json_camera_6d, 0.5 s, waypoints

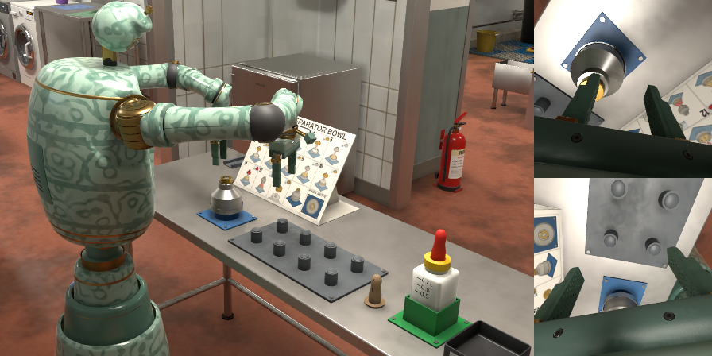R 49 -6 1813, -1 92 39, -42 34 -84, 97. L -148 -62 2000, 0 93 37, 31 -35 88, 52. Base. Camera 873, 1 -93 -38
{"right": {"position": [0.049, -0.006, 1.813], "rotation": [0.906, 0.174, -0.385, -0.423, 0.345, -0.838], "gripper": 0.097}, "left": {"position": [-0.148, -0.062, 2.000], "rotation": [-0.950, -0.119, 0.289, 0.313, -0.355, 0.881], "gripper": 0.052}, "base": [0.000, 0.000, 0.000]}

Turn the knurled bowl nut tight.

{"right": {"position": [0.049, -0.005, 1.813], "rotation": [0.906, 0.173, -0.386, -0.423, 0.344, -0.838], "gripper": 0.097}, "left": {"position": [-0.185, -0.111, 2.068], "rotation": [-0.949, -0.122, 0.289, 0.314, -0.355, 0.881], "gripper": 0.052}, "base": [0.000, 0.000, 0.000]}
